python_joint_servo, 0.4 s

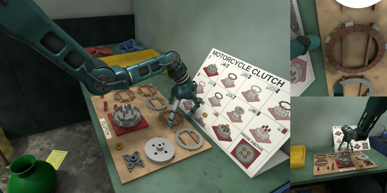R joints 29 30 67 -25 -66 -138, 510 -291 59, 0 1 -100, -38 92 1, 121, tips 0 -38 152, 73 42 153, -73 42 153. Torso joints 798. Base. Camera -96 -453 546, 73 40 -56, 49 -87 1
arm.servo_j([0.512, 0.517, 1.175, -0.444, -1.156, -2.409])
arm.gripper.move(0.121)
arm.move_thumb(0.000, -0.038, 0.152)
arm.move_index(0.073, 0.042, 0.153)
arm.move_middle(-0.073, 0.042, 0.153)
torso.move(0.798)
base.move(0.000, 0.000, 0.000)

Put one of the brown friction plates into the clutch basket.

arm.servo_j([0.510, 0.515, 1.164, -0.450, -1.140, -2.399])
arm.move_thumb(0.000, -0.037, 0.152)
